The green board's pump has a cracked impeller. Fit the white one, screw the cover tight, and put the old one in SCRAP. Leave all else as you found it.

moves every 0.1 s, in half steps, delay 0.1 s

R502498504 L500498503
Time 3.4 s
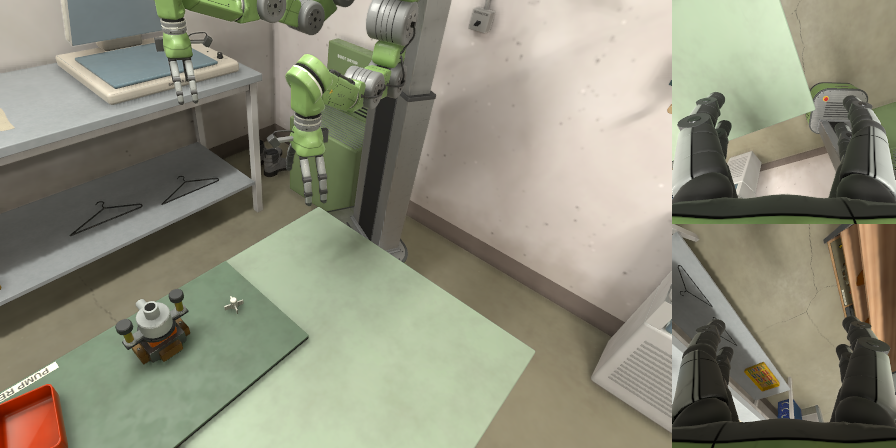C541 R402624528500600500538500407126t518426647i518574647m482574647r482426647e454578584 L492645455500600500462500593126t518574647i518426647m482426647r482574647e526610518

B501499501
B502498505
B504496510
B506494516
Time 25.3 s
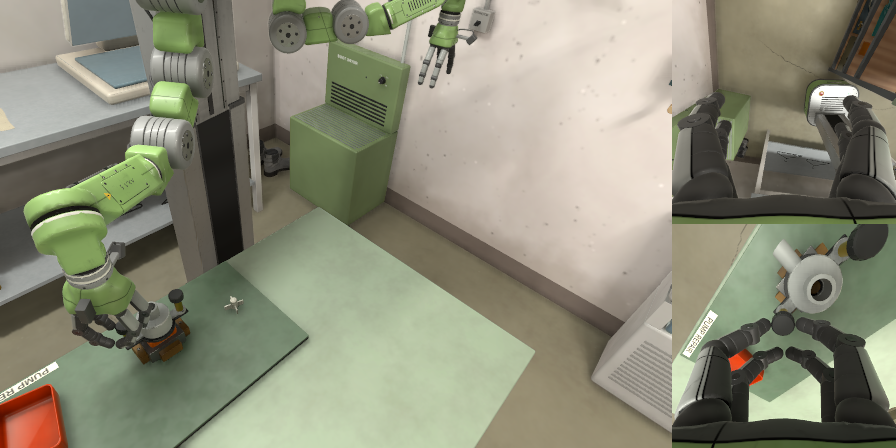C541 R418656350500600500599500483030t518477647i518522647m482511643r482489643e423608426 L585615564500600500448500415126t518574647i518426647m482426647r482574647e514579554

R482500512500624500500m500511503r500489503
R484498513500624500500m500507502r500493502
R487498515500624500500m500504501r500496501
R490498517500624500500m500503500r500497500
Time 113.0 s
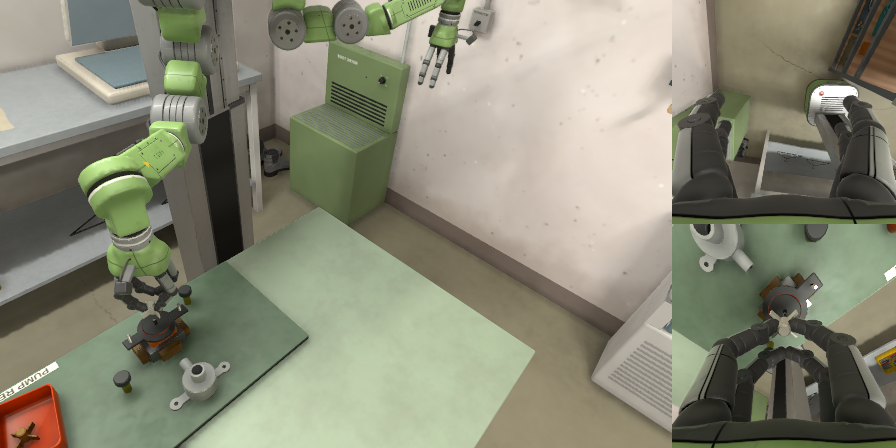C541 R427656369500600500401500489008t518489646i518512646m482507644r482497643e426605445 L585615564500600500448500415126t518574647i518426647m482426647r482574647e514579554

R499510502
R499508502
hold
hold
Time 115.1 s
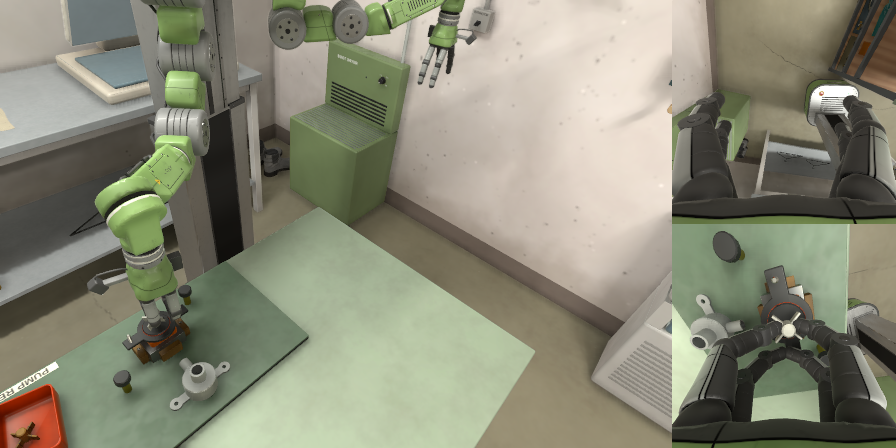C541 R431663365499600497461502592006t517494642i518516646m482507643r482497643e427612441 L585615565500600500448500415126t518574647i518426647m482426647r482574647e514579554

R503546490503598495500t501523487
R502540494506574495500
R500526500506542495500
R502514504
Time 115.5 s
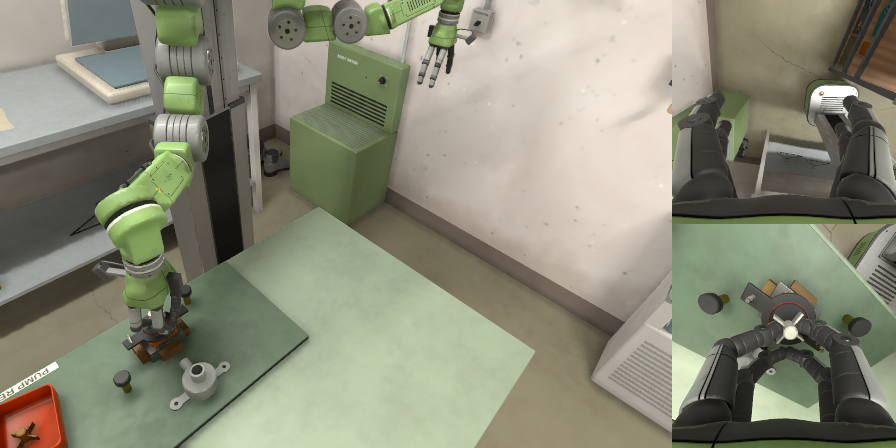C541 R431664362498600499514502599006t518495642i518516646m482507643r482497643e428613438 L585615565500600500448500415126t518574647i518426647m482426647r482574647e514579554

R502508504
R502504504
R502504504
hold
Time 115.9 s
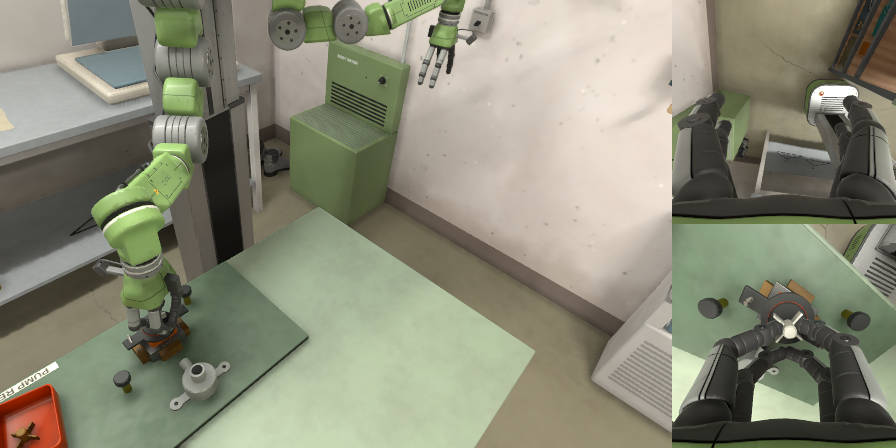C541 R431664362499600500515500599006t518494643i518516646m482507643r482497643e427613439 L585615564500600500448500415126t518574647i518426647m482426647r482574647e514579554

hold
R504504505t500512494i500475489m500482490r500518490
R503502507t500501500i500500501m500499500r500501500
R503502507t500499500i500501500m500501500r500499500
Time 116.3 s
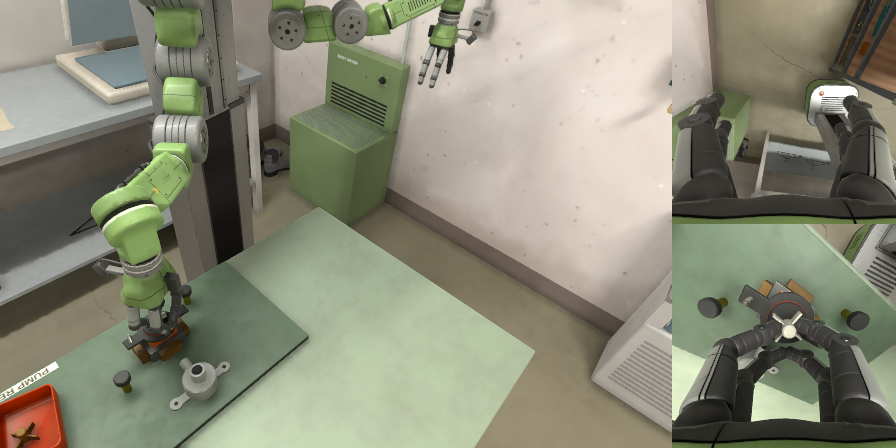C541 R431663363499600499515501599008t518492643i518516647m482508644r482496644e427613439 L585615564500600500448500415126t518574647i518426647m482426647r482574647e514579554

Ri500501500m500501500r500499500
Rt500499499i500502499m500501499r500499499
Rt500499499i500502499m500502499r500498499
R499500504t500494501i500504499m500507501r500490501
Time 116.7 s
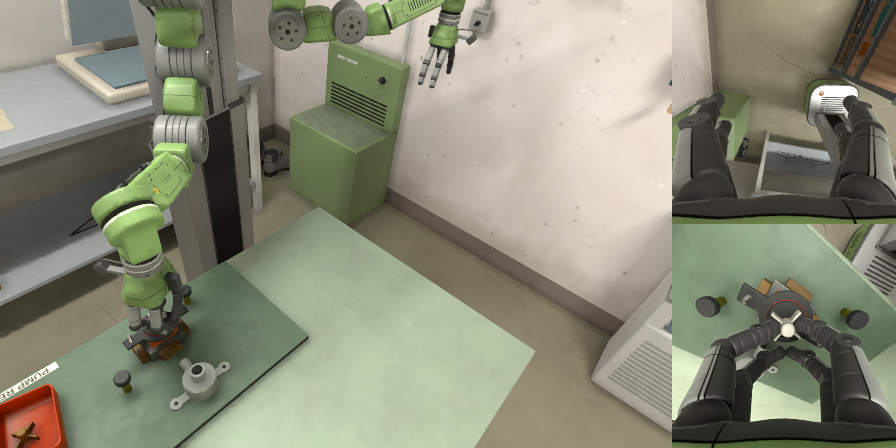C541 R432664363500600500515500599014t519489643i518518647m482510644r482494643e427613439 L585615564500600500448500415126t518574647i518426647m482426647r482574647e514579554

R499496504t500491502i500502500m500508502r500488502
R498492503500498500500t500489503m500507502r500489502
R499490502500496500500t500495502i500499500m500505502r500494502
Rt500500501i500499500r500496501
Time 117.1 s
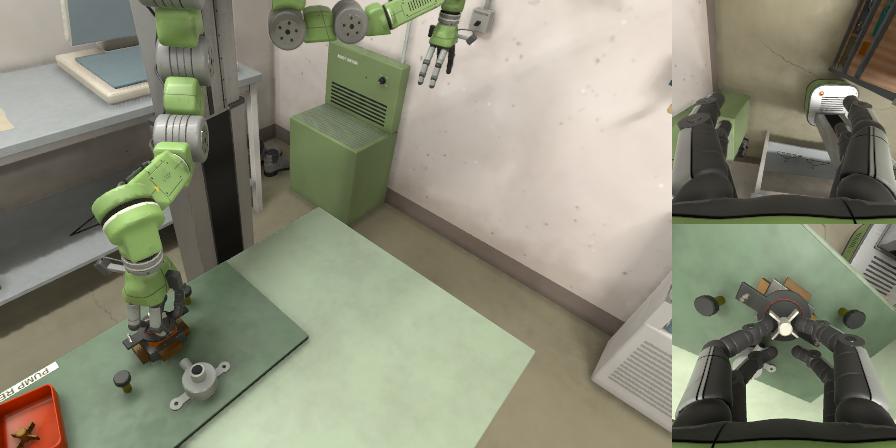C541 R432663364500600500513500599026t519479646i518520647m482518646r482482646e427612440 L585615564500600500448500415126t518574647i518426647m482426647r482574647e514579554

Rr500498501
Rt500501500
hold
R497498500498498499500t500502500i500498500m500497500r500502500
R497496500498496499500t500504500i500495500m500495500r500505500
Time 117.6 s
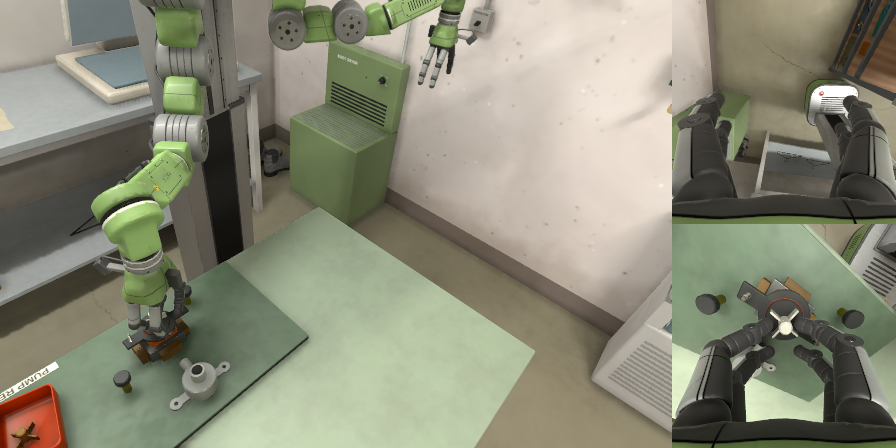C541 R432662363500600500513500599023t519481646i518519646m482519647r482481646e427612440 L585615564500600500448500415126t518574647i518426647m482426647r482574647e514579554

R497494500500496500500t500504500m500495500
Rt500504500i500495500m500495500r500505500
R500496500500500500500t500504500i500499500m500495500r500505500
Rt500504500r500505500
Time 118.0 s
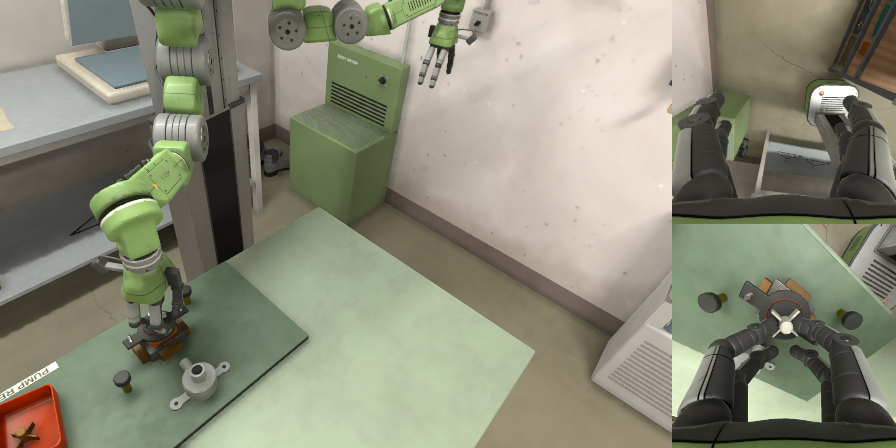C541 R432662363500600500511500599014t519486646i518516647m482513647r482487647e427612439 L585615564500600500448500415126t518574647i518426647m482426647r482574647e514579554

Rt500502499i500494498m500496498r500504498
R497500500500496500500t500508496i500483493m500486493r500513494
R498498503500490500500t500515492i500472486m500477487r500522487
R498496503500480500500t500520489i500466481m500473484r500526484
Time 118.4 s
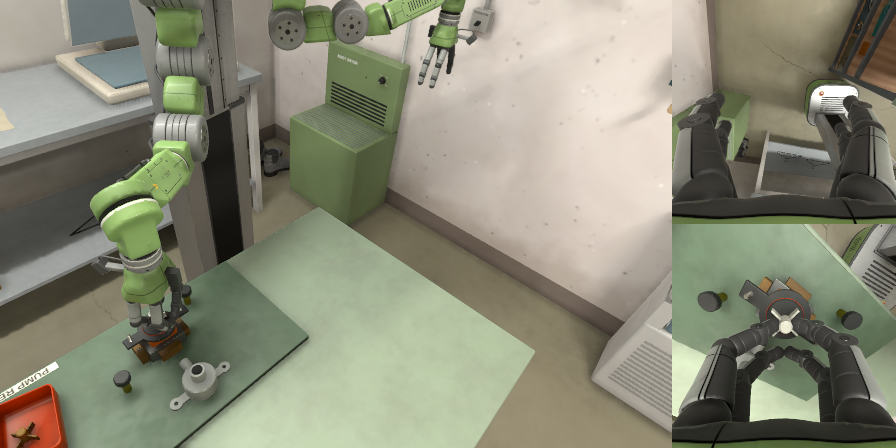C541 R432662364500600500508500600009t519489645i518514646m482505643r482494644e427612440 L585615564500600500448500415126t518574647i518426647m482426647r482574647e514579554

R499496504500472500500m500475484
R499496504500470500500t500522488i500467481m500474484r500526484
R498496506500474500500
R498496503
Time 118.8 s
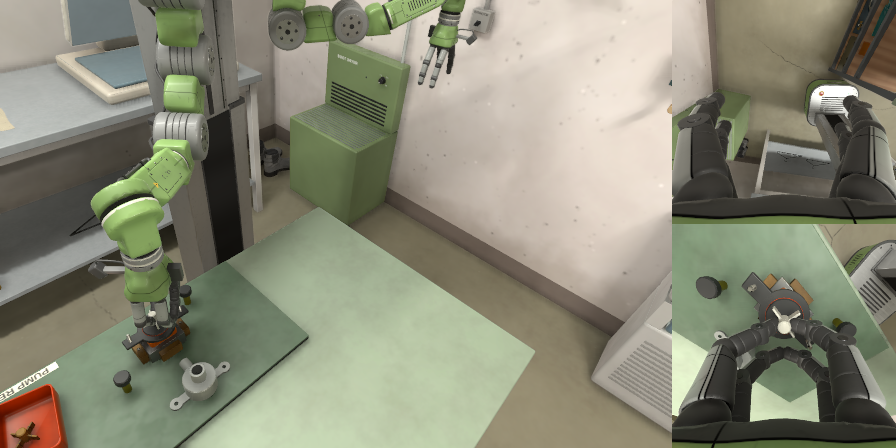C541 R432661364500600500489500599008t519489645i518512646m482504643r482494643e427611441 L585615564500600500448500415126t518574647i518426647m482426647r482574647e514579554

hold
hold
R498502503500484500500t499526485i500462476m500469479r500531479
R498506506500466500500t499527483i500461474m500468477r500532477
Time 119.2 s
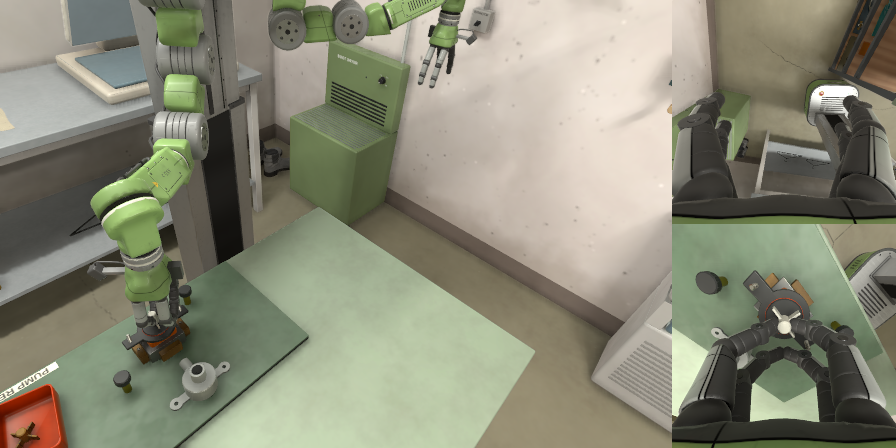C541 R432662365500600500483500599007t519490645i518513646m482504643r482494643e427611441 L585615564500600500448500415126t518574647i518426647m482426647r482574647e514579554

R497510510500450500500i500460474r500533477
R496516512500436500500
R492520514500420500500t500526484
R490526515502408501500
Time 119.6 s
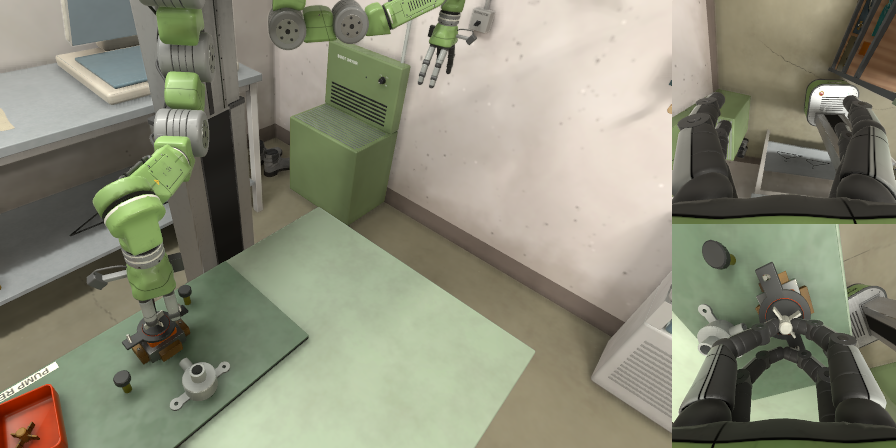C541 R431662366500600499443501582007t519491644i518513646m482504643r482494643e427611443 L585615565500600500448500415126t518574647i518426647m482426647r482574647e514579554

R487532515503398500500
R484536513503394500500
R480540511506392499500
R480542508507394500500
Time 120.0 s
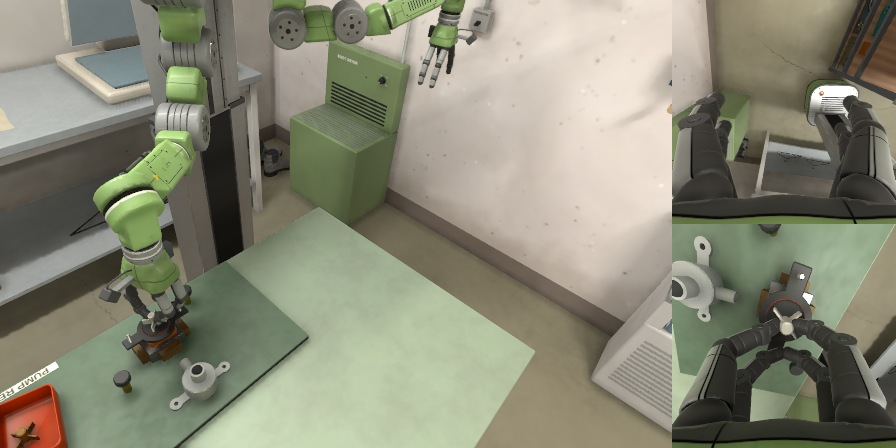C541 R429663368499600497403500523007t519491644i518513645m482504643r482494643e426609446 L585615565500600500448500415126t518574647i518426647m482426647r482574647e514579554

R482540504507410500500
R486536502507432500500
R490524500507462500500
R494512501
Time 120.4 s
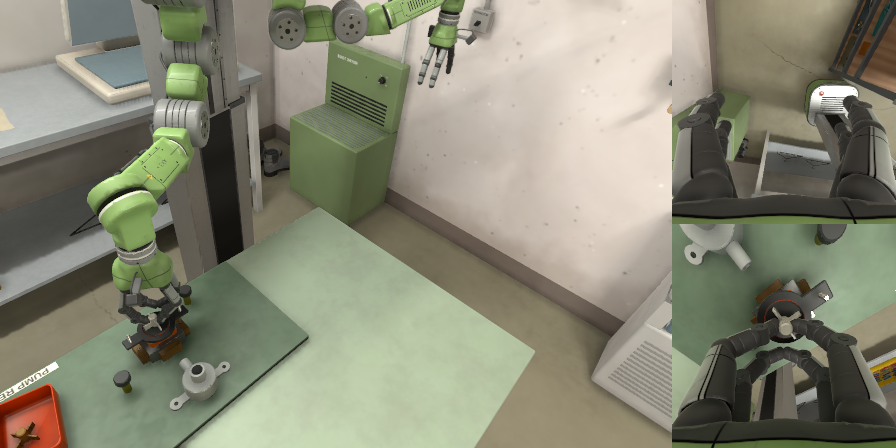C541 R426664369500600497403499474007t519490644i518513645m482504643r482494643e426608446 L585615565500600500448500415126t518574647i518426647m482426647r482574647e514579554

R496506502
R496500502506500499500
hold
hold
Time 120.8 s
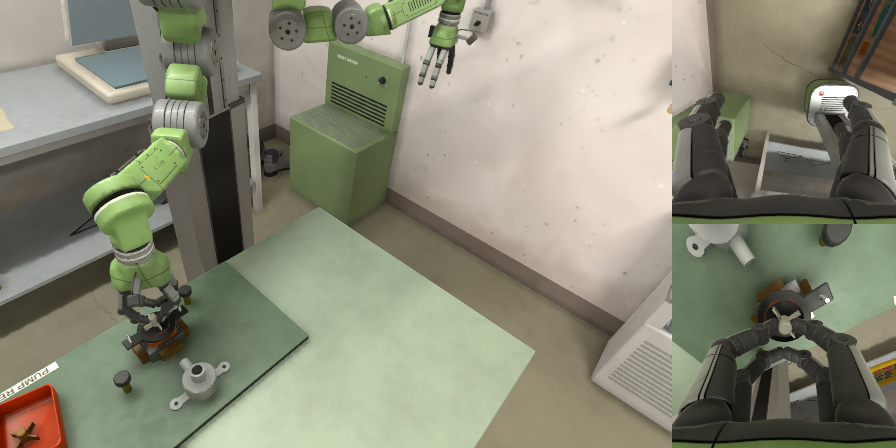C541 R426664368500600499404500473007t519490644i518513645m482504643r482494643e426607446 L585615564500600500448500415126t518574647i518426647m482426647r482574647e514579554

hold
R503504502500538500500t500528483i500457470m500466474r500535474
R510506500500578500500m500465473
R514510498500602500500t500529482
